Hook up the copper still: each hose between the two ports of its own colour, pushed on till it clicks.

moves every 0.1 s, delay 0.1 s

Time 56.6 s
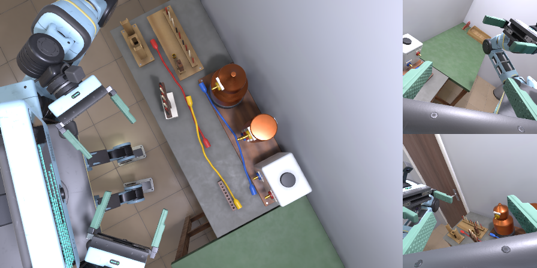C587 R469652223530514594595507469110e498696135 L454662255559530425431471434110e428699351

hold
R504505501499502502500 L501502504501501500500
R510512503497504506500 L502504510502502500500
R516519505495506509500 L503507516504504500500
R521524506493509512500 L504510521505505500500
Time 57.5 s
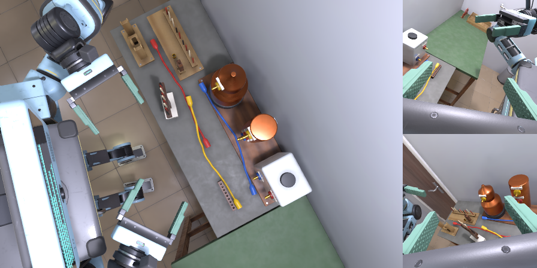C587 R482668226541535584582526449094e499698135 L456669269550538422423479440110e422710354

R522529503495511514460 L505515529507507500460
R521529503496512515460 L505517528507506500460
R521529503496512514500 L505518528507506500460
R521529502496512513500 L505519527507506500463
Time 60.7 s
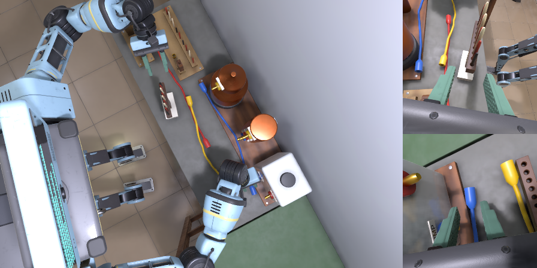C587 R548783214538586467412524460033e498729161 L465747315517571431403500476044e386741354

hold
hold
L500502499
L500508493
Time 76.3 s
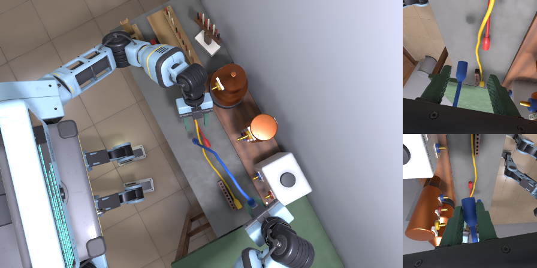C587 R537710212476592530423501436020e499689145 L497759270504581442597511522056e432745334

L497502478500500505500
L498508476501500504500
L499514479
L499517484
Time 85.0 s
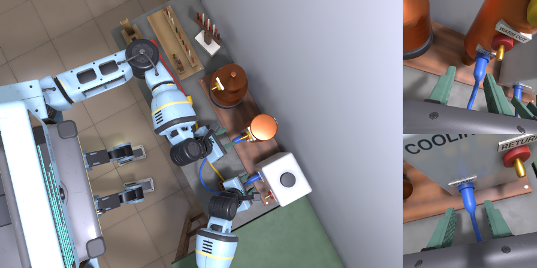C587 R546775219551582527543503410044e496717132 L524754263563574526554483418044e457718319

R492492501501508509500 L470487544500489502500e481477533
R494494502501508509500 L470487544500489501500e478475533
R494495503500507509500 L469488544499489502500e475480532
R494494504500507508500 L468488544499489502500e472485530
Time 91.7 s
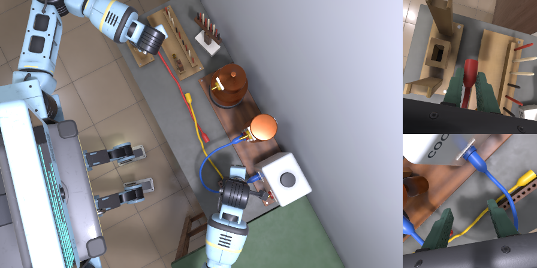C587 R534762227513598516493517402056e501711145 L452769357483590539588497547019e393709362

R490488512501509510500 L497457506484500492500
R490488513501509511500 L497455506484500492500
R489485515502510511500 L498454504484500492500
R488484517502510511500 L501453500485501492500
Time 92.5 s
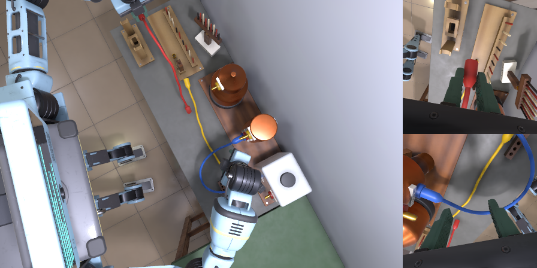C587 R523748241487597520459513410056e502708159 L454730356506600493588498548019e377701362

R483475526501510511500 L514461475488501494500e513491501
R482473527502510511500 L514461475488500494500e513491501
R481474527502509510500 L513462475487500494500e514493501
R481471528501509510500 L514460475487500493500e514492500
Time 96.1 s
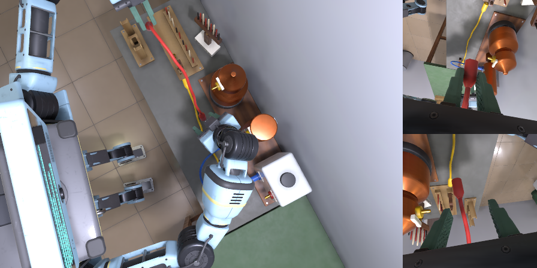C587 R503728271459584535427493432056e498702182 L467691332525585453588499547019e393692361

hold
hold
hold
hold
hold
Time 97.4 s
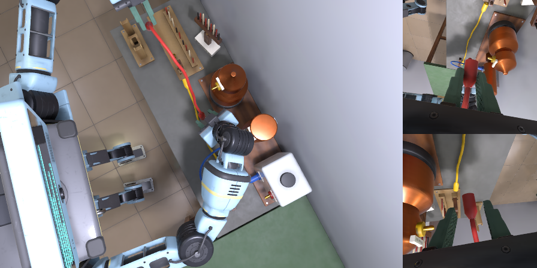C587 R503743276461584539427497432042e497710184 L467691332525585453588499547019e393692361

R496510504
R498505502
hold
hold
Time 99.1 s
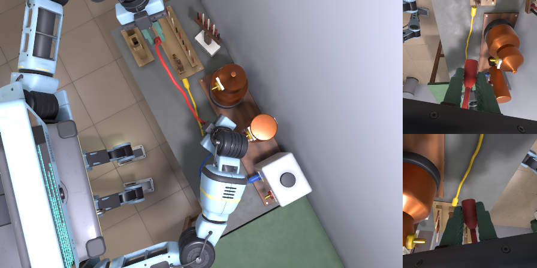C587 R507748268475592529443510419020e499709178 L473699322523592469596484522019e401691360

R511501480498490486500 L512513482513513496500
R512502480498489487500 L512513482513513495500
R513501481498489487500 L512513482513513495500
R512501481498489487500 L512513482513513496500e518496494
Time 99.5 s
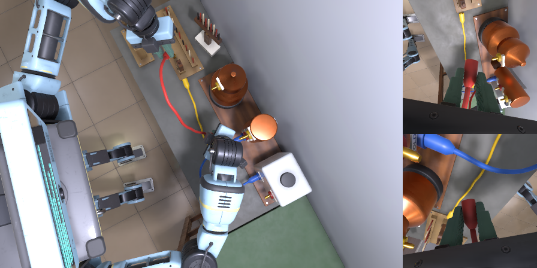C587 R512748260488596524458517411020e500707173 L478704315524595482597476502019e407690359

R512501481498490487500 L513513482513513496500e518494493
R512501480498490487500 L513513482513512496500
R512500481498489487500 L513512482513512495500
R512501481498489487500e501492481 L513512481513513495500
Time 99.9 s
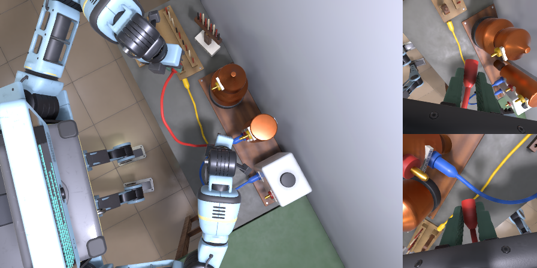C587 R517749251504598521477521405020e502704165 L484710307528596496593472477019e415688356

R512501481498490487500 L513513481513513496500
R513502479498490487500 L515515479513513496500
R515505476498489487500 L517516476513513496500
R517507473498489487500 L519517472513513496500
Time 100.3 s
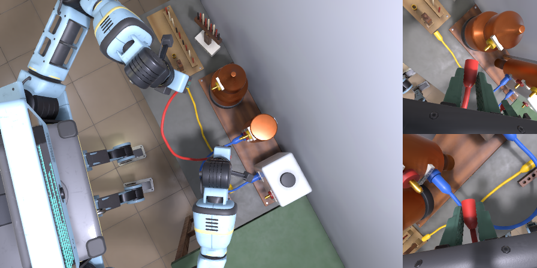C587 R523750242520596520497521402020e502702156 L490716298535593509584474453019e424687351

R518509470498490487500 L520520468513512496500
R519511468498490487500 L523522465513512495500
R520514465498490487500 L525524462512512495500e535500469
R522516462498490487500 L526525460511512496500
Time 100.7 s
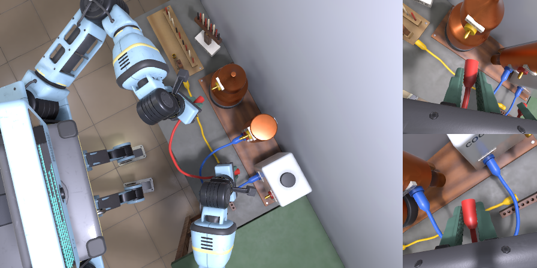C587 R531754229536591522517517403020e500704142 L500725283543588520572480433019e439688341

R523517461498490487500e488507460 L526524459511511497500
R522519461498490488500e485507460 L525525459510510497500
R522519461498491488500e484508463 L525525460510510496500
R523517465499491488500 L526524462510510496500
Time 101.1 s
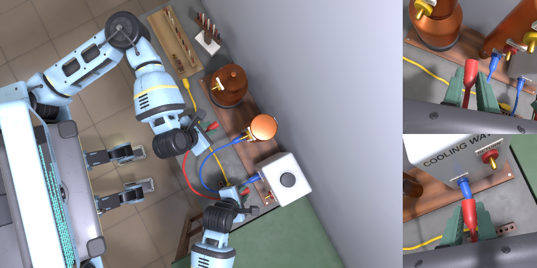C587 R541762211549583526535509407020e495707125 L511736265551582527559489420019e454689325

R523516473499491489500 L526523466509510497500
R523510487499493491500 L526516482508509497500
R519507500499495494500 L524510498506506497500
R511503504499497496500 L514505504503503499500
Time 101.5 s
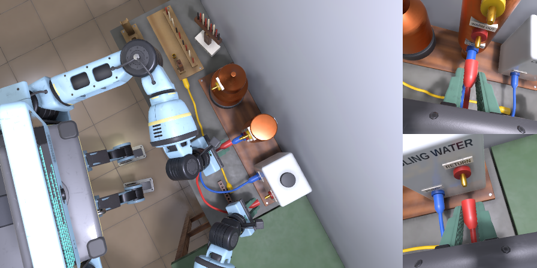C587 R552768202558575532547501412020e490712116 L524745254560574530546499411019e463694308

L504501503
hold
hold
L500500500
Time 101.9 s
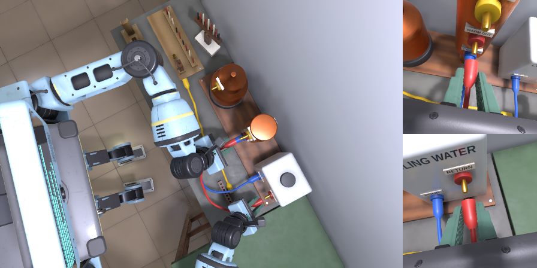C587 R553769203559575532548500412020e490712116 L525746255560574530545500411019e463694308

hold
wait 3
L500500500500501500500
R501499501
R502499503 L503501501
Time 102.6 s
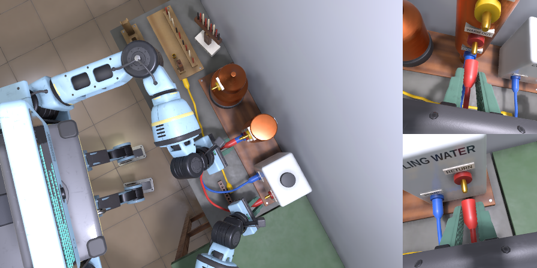C587 R553769203559575532548500412020e490712116 L525746255560574530545500411019e463694309

R504498504 L506501502
R506499504 L507501502
R507499504 L507500503
R507500505 L507500503
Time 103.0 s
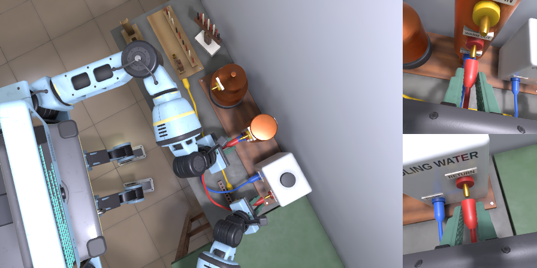C587 R555768204558575532548500412020e491712118 L527746256560574530545500411019e463694308

R507500505 L507500504
R509500505 L509500505
R511500506e505496509 L511500506e499498500
R514500508 L514500507e500497499
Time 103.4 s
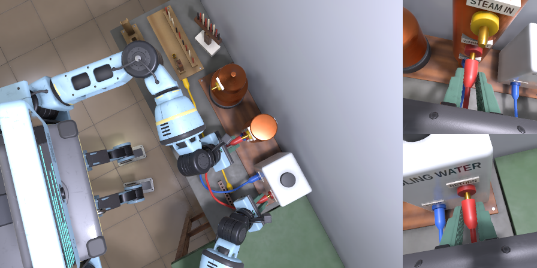C587 R558768206558575531548500412020e493711121 L530746257559575530545500411019e463694308

R519500510 L519500509
R518500510 L518500509
R521500511 L521500510
R522500512 L522500511
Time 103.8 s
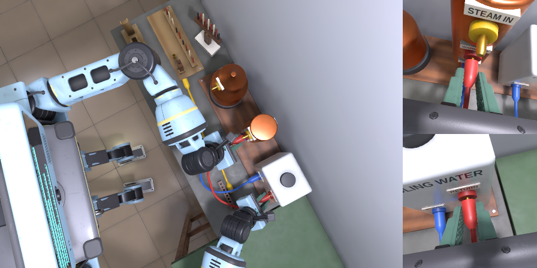C587 R559768207557576530547500412020e494711124 L532746258558576530545501411019e463694308

R521500511 L522500510
L520500509
L519500509
R514500508 L514500507
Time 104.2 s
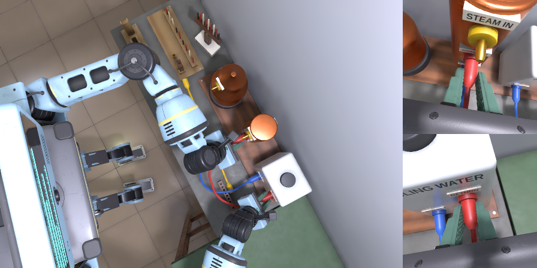C587 R560768207557577530547500412020e495711125 L533746259557576530545501411019e463695308

R508500505 L508500504
R504500503 L504500501
R501500501 L500500500
R499500501 L499500499
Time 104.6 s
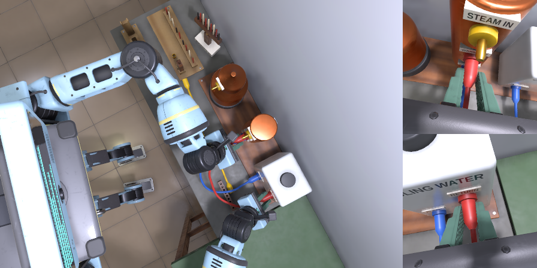C587 R560768207557576530547500412020e494711123 L533746259559575530545501411019e463694309

R498500500 L498500499
hold
hold
R498500500500500500524 L497500499500500500524
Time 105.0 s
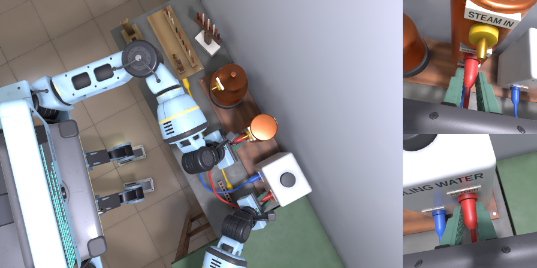C587 R560768207558575531548500412020e494712122 L533746259560574530545500411019e463694309

hold
L497500498
hold
hold
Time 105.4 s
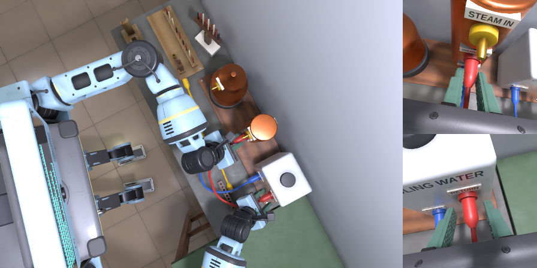C587 R560768207558575531548500412044e494712122 L533746259560574530545500411019e463694309

hold
hold
hold
R500499500
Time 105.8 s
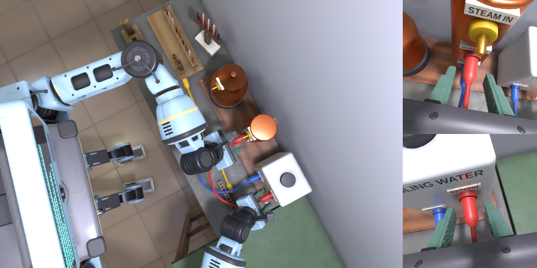C587 R559768207558575531548500412044e494712122 L532746258560574530545500411043e463694309

hold
hold
hold
R496495498501500501500 L492491497500497500500
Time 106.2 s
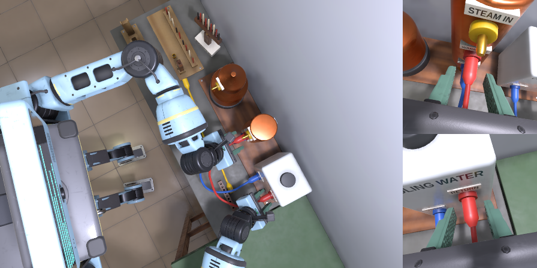C587 R559768207558575531548500412044e494712122 L532746258560574530545500411043e463694309

R491489495501502502500 L483483496499494500500
R487484493501504503500 L478482504499490500500
R484484494501504505500 L476488516499486501500
R485487496502506507500e498489495 L477496525499484501500
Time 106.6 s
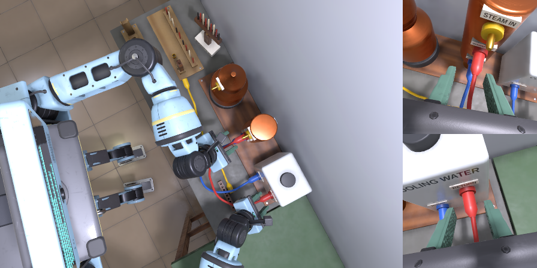C587 R555763205557577530544503410044e492710119 L524740259556575536555499416043e462691309

R487490499502507508500 L480503529499482501487e494498513
R487493501502508508500 L482509530498482501500e494492510
R488495502502508508500 L482513529498482501500e494493510
R489496502502508508500 L483516527499482501500e495494508
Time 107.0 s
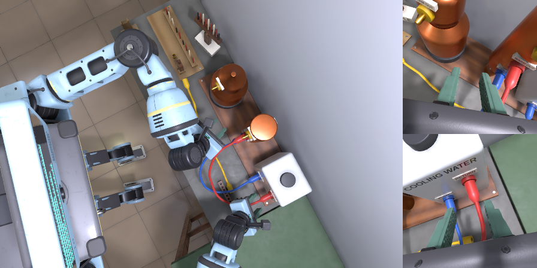C587 R549759204551582527533510406044e492706118 L516742272544576548575498434030e460689314

R490495503502508508500 L484519525499482501500e496496506
R491496502502507508500 L484522524499482501500e497496504
R492496502502506507500 L484523524499482501500e497500506
R492497502501505506500 L484523524498482501500e497508509
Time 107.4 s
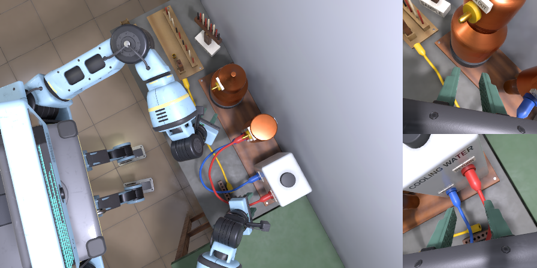C587 R545757205543587524521517404044e493704120 L508751283529577557590498457030e458687317

R494497501501504504500 L484523523498482501500
R497498501501503503500 L484523523499482500500
R498500500 L484524523499482500500
L484523522498482501500
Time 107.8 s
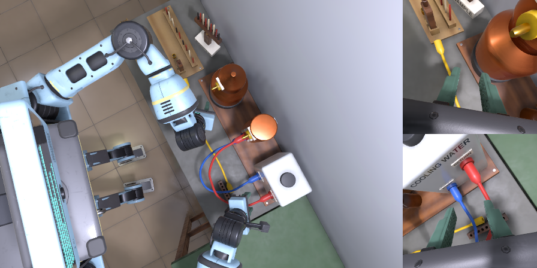C587 R542756206540589523514519403044e493704121 L501761293512579560599498484030e456692321

L484523522498482501500
L484523522498483501500
L484523522498483501500
L485525521499483500500
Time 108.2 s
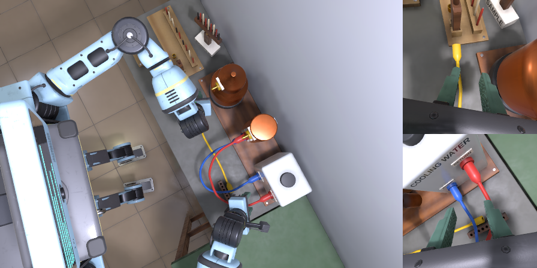C587 R542756206540589523514519403044e493704121 L493772304492581558599499514030e452701329

L487527520499484500500
L490525516499487501500
L494521511499491501500
L497512505499495500500
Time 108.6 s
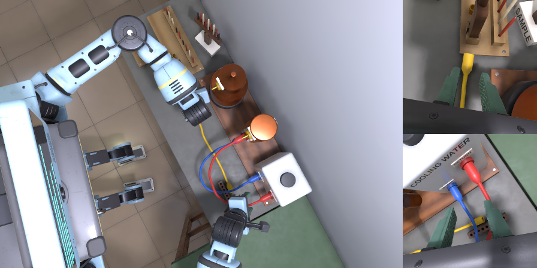C587 R542756206540589523514519403044e493704121 L488782311481581555595500533030e450707332

L499504501
hold
hold
L498508506e499500501
L496517512501501500500
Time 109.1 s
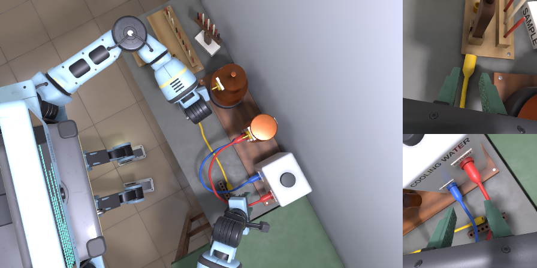C587 R542756206540589523514519403044e493704121 L488784312480582554594500535030e449709332

L495519513
L495517512500501500500
L497511508
L498506504500501500500
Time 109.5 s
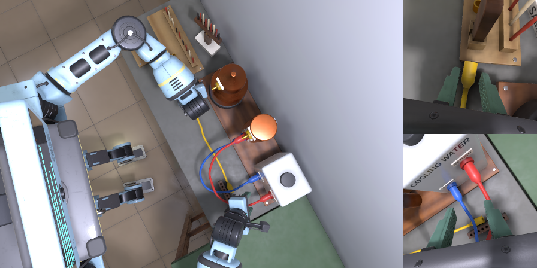C587 R542756206540589523514519403044e493704121 L486792317480581555594500534030e448711334

R500500500
hold
L500500500500500500469
hold
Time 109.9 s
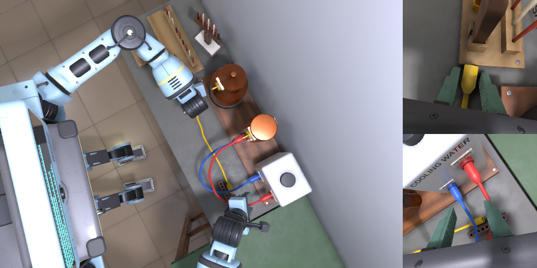C587 R542756206540589523514519403044e493704121 L485793318481581555594500533030e447712335

hold
hold
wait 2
R496498504500503504500 L500487500498500499500
R492496509501506509500 L500473500496500499500
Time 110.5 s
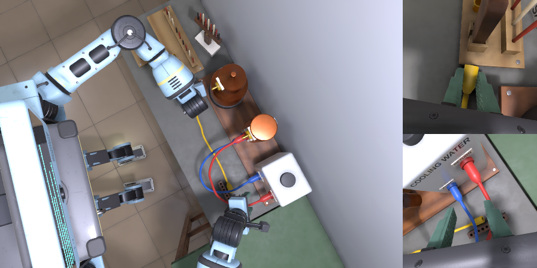C587 R542756206539589523513519403044e494703122 L485793318481581555594500533019e446711336

R489493513501508512500 L500463500491500497500
R487493516501510514500 L500458501486501496500
R486492517501511515500 L499452503484501495500
R485492517501511515512 L498449504484500495500e470475522
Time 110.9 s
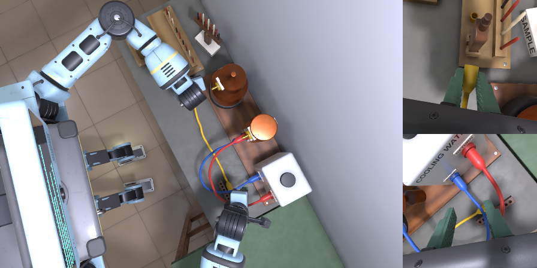C587 R538753211527594520499521402044e496702127 L485778318485589544594500533019e440704342

R485491517501511515500 L497448505484500496500
R486492517501511515500 L497447505484501496500
R486492517502511515500 L497447505484501495500
R485492517502511516500 L497448504484501495500
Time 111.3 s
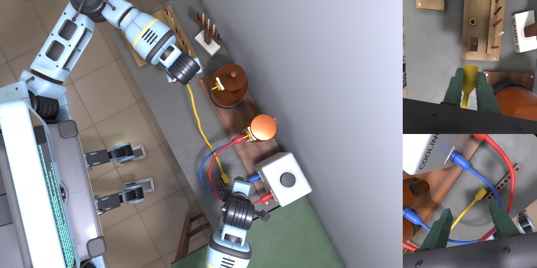C587 R531750218508598519477520405056e499701136 L484755320492597521595501532019e426694352

R485491517501511516500 L497448502484501495500
R486491518501511515500 L498448501484501495500e481489506
R486491518501511515500 L497450501484500495500e482488505
R486490518501511515500 L497451500483500495500
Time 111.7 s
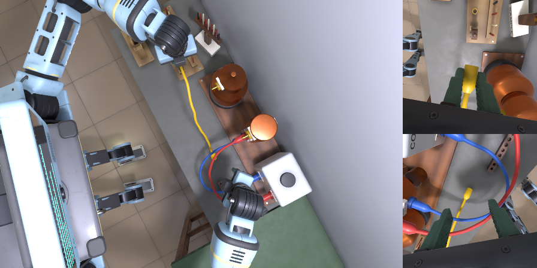C587 R524745227486597522455513412056e501701146 L483729321501600493595501530019e413688356

R486491518502511515500 L497453498483501495500
R485489519502511515500 L497452498484501495500
R482487525501511515500 L496453498484501496500
R478484532501510514500 L496455498484501495500
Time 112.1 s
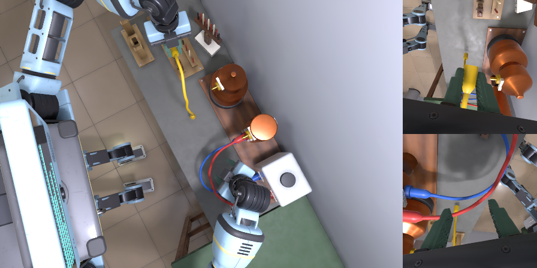C587 R518740236468591528438502421056e502702153 L482708320508595469596501529019e409686357

R474486537501508512500 L497463498487500496500
R473490537501507510500 L498473498490500497500
R478502527501506509500 L499485499
R486512515501505507500
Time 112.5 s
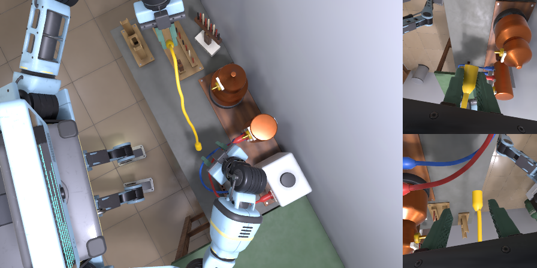C587 R508735250458585533430493429056e502702162 L480694320513588453596501528019e408684357

R494510506501503504500
hold
R500500500
L500500500499500500500
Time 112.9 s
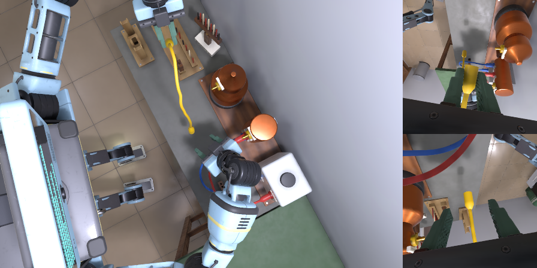C587 R504739254454581536427488432056e502705163 L481693320513587453596501528019e408684357

hold
hold
hold
hold
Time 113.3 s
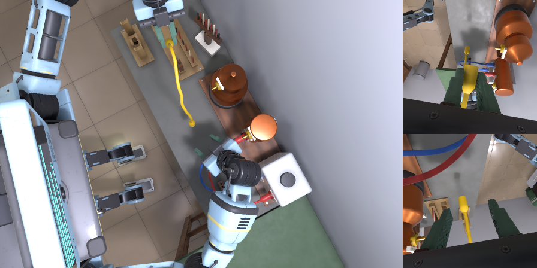C587 R504739254454581536427488432056e502705163 L481693320513587452596501528019e408684357

hold
hold
hold
hold
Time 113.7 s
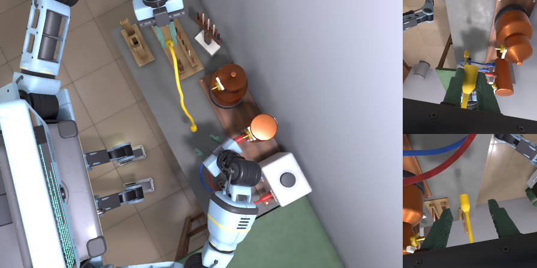C587 R504739254454581536427488432056e502705163 L480693320513587452596501528019e408684357

hold
hold
hold
hold
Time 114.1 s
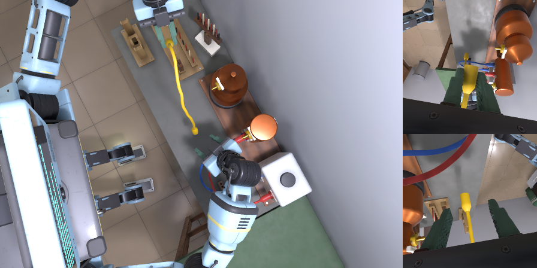C587 R504739254454581536427488432056e502705163 L480693320513587452596501528019e408684357

hold
hold
hold
hold
